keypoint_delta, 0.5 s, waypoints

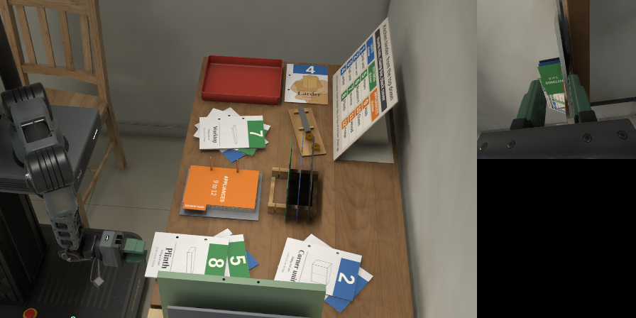R -263 1438 1017, 99 0 -11, 0 100 0, 32. Base. Camera 1464, 0 73 69, 100 0 0

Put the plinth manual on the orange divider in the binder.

R527511497500501499500501499 B500500500
